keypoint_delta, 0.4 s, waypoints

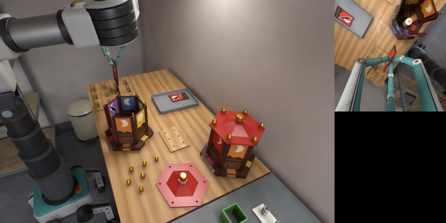R -234 381 812, 0 100 1, -89 1 -47, 0, tips 0 -6 199, 4 5 198, -4 5 198. Camera 674, 1 63 78, 100 -1 0

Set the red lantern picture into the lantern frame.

R500466323508501505489500490t500516494i483488491m515488492
